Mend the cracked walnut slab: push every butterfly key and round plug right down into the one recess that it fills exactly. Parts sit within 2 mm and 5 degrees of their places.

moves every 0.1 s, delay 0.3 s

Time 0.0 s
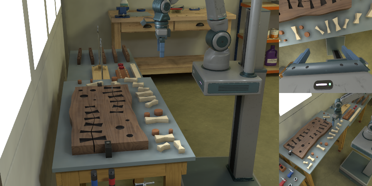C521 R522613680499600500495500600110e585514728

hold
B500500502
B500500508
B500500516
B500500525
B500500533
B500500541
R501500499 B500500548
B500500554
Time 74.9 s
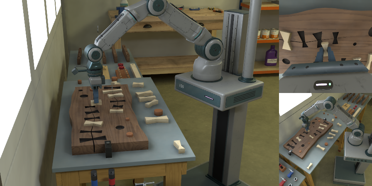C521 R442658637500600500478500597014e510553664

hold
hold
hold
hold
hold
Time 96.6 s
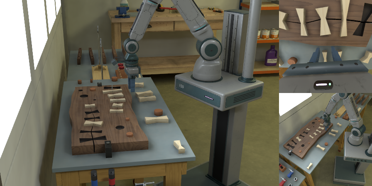C521 R489662686500600500470500596039e532527690

R521507526500496500500
R513505516500497500500
R506503508
hold
hold
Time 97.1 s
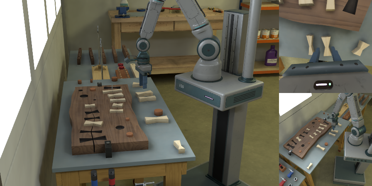C521 R501665702499600499462500592039e536525700

hold
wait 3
R500510500501501499500
R500520500
R500523499
R500518500
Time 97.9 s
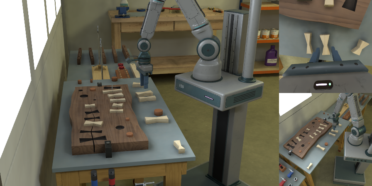C521 R502665703499600500462500592039e534526700

R500510500
R500505500
hold
hold
R500500500500500500461
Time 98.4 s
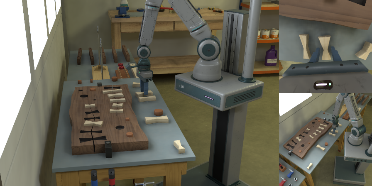C521 R502674702500600500462500593039e527531700

hold
hold
hold
R500499500
R500495500
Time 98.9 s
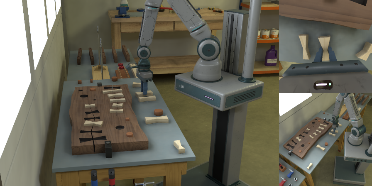C521 R502674702500600500462500593019e526532700

R500490500
R498480500500501500500
R495472500
R484469502500504500500
R472472504500506500500
R459480505500509500500
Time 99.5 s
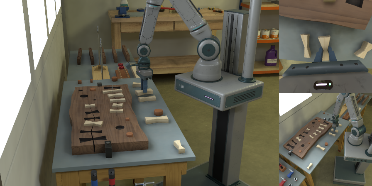C521 R501668702500600501463500593019e533527700

R450489506500511500500
R446496507500512500500
R446501507500512501500
R449504507500511501500
R454505506500510501500
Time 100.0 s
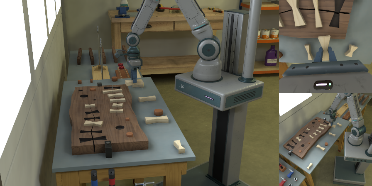C521 R482657705501600500477500597019e531528700

R465505504500507501500
R478504503500505500500
R490502501
hold
hold
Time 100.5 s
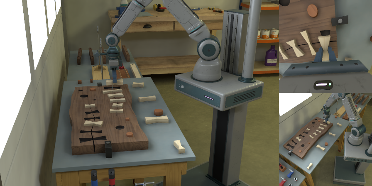C521 R459659708500600500494500600019e519538700

hold
hold
hold
hold
R501504500
R501509500
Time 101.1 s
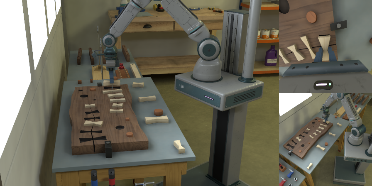C521 R458660708500600500495500600019e518538700

R501511500
R500509500
R500507500
R500507500
R500508500
R501509500
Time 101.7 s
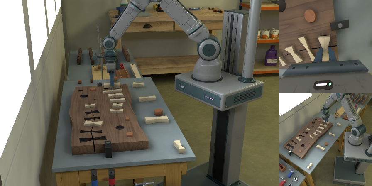C521 R458664708500600500495500600019e516540700

R501510500
R501510500500500500500
R501510500
R501509500
hold
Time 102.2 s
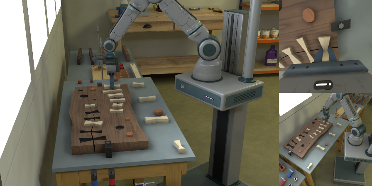C521 R458667708500600500495500600019e515542700

R501510500
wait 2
R501505500
R501501500500500499513
R501500500
hold
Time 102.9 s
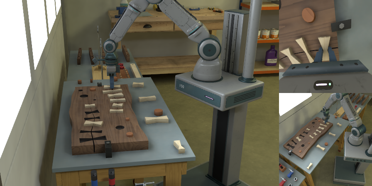C521 R458667708499600500495500600019e515542700

R500499500
hold
R500495500
R500491500
R501487501500500500503
R503486503500500500505
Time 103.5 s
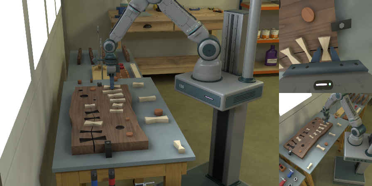C521 R458667708500600500495500600032e515542700

R510490509500501500500
R518496515500502500504
R526499523500503500500
R531499528500504500500
R534500531500504500500
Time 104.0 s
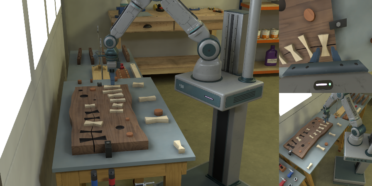C521 R461661710500600500496500600041e520537702

R535500531500504500500
R535501530500504500500
R535502530500504500500
R533505529500504500500
R530507526500504500500
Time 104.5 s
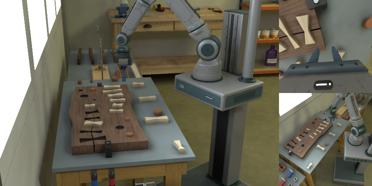C521 R478661725500600500503500600041e528532709

R522507519
R514505511500501499500
R506503505
hold
hold
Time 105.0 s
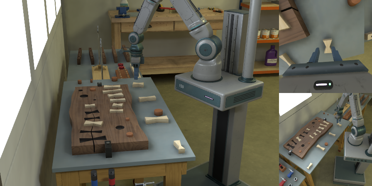C521 R492664738499600500509500600041e533531717

hold
hold
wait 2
R500511500500501500500
R500521500
R500523501
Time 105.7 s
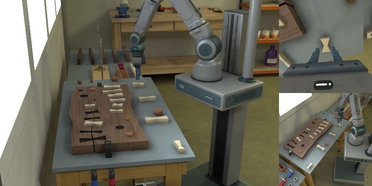C521 R493665739500600500509500600041e533531717

R500517500
R500510500500500501500
R500505500
hold
hold
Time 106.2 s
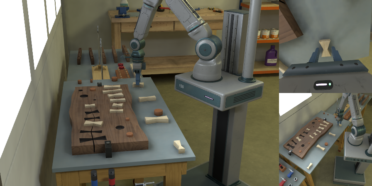C521 R493674739500600500510500600041e527536720

R500500499500500500460
hold
hold
hold
R500499500
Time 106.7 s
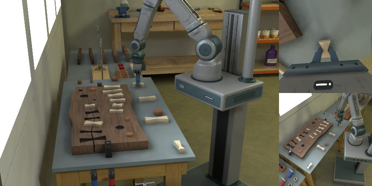C521 R493674739500600500510500600021e527537720

R500496500
R499490499
R497480494500499500500
R494472486500498500500
R488469473500497500500
R482472461500495500500
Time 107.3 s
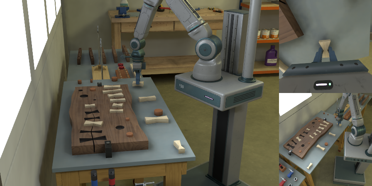C521 R493670738500600500509500600021e529534718

R477480453500494499500
R476488450500494499500
R476495449500494500500
R476499449500494501500e490504480
R476501448500494500500
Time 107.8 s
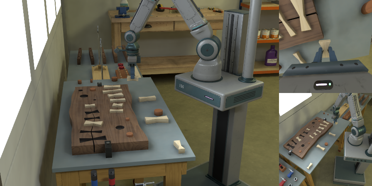C521 R483658718500600500501500600021e532528704

R475500449500494500500
R475500448500493500500
R476500448499493500500
R476500449499494500500
R476500449500494501500
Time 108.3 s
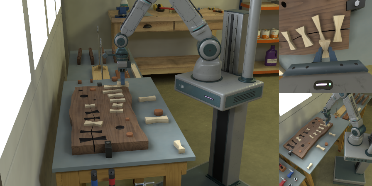C521 R471657691500600501489499599021e526531692

R476500448500493501500
R475500448500493500500
R475500449500494500500
R476501449500494500500
R476501448500494501500
